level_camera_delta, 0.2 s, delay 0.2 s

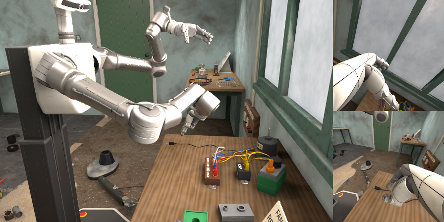R 68 450 1091, -48 87 8, 15 -1 99, 8, tips 16 33 134, 17 68 135, 7 47 80, -11 44 71. L 148 34 1186, 40 49 -78, -90 3 -44, 104, tips 9 10 133, 25 -112 135, 7 -113 135, -11 -113 131. Base. Camera 547, -1 30 95, 100 2 0

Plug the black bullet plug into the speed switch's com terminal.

R493528543504500528499t500500500i500500500m500500500r500500499 L500500500500500500500 B500500500
